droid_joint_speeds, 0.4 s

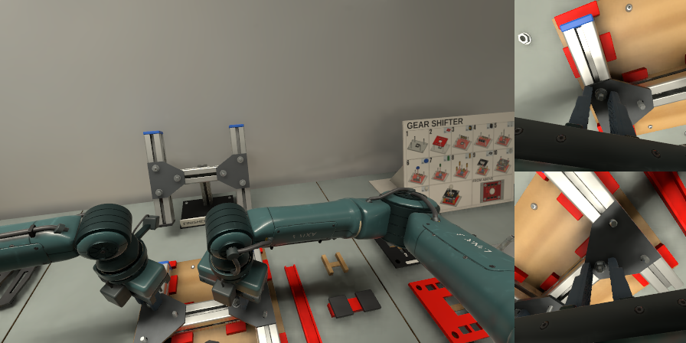R joints 66 19 -83 116 -111 98 124, 324 -13 921, 0 0 -100, -51 -86 0, 24. L joints 83 47 -100 123 78 -81 -133, 355 157 921, 0 0 -100, -51 -86 0, 24. Torso joints 438. Base. Camera 115 -16 1382, 79 -15 -59, -18 -98 0

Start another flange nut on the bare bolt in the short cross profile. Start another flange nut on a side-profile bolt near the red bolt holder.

[0.17, 0.18, 0.12, 0.00, 0.22, 0.03, -0.66, 0.73, 0.04, 0.25, 0.09, 0.10, 0.08, -0.08, 0.52, 0.75, 0.000, 0.000, 0.000, 0.000]
